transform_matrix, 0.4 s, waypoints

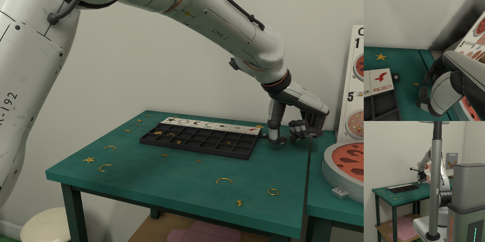R 780 -154 858, 5 5 -100, 83 -55 1, 2, tips 24 49 154, 26 84 157, 9 62 105, -14 57 94, -30 55 85. Base. Camera 16 -345 1198, 78 53 -34, 56 -83 -2
matrix: 0.551 0.833 0.047 0.780 0.832 -0.553 0.048 -0.154 0.066 0.013 -0.998 0.858; gripper: 0.002; thumb: 0.024 0.049 0.154; index: 0.026 0.084 0.157; middle: 0.009 0.062 0.105; ring: -0.014 0.057 0.094; little: -0.030 0.055 0.085
base: 0.000 0.000 0.000

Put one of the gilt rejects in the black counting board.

matrix: 0.540 0.841 0.043 0.787 0.839 -0.541 0.056 -0.144 0.071 0.006 -0.997 0.853; index: 0.025 0.084 0.156; middle: 0.009 0.062 0.106
